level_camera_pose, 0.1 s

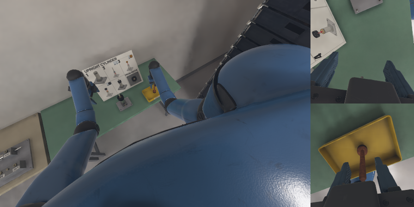R -8 782 558, 0 100 0, 94 0 33, 50. L -436 693 395, 0 100 0, 3 0 -100, 94. Base. Camera 1750, 0 90 44, 100 0 0
R498695389500600500594500533050 L391673349500600500503500400094 B500500500

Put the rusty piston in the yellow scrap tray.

R498687390500600500594500533050
